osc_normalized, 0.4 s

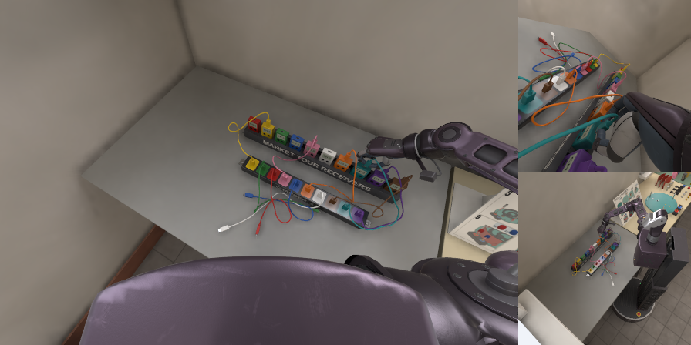R 412 -318 903, 2 6 -100, 48 87 6, 3, tips 16 27 91, 15 48 93, 6 38 52, -8 36 47, -18 35 43. Base. Head 0 63. Camera 113 -3 1435, 45 0 -89, 0 -100 0

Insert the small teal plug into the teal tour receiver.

[0.016, 0.015, 0.000, 0.001, 0.001, 0.046, 1.00, 0.000, 0.000, 0.000, 0.000, 0.000, 0.000, 0.000, 0.000, 0.000, 0.000, 0.000, 0.000, 0.000, 0.000, 0.000, 0.000, 0.000, 0.000, 0.000, 0.000]
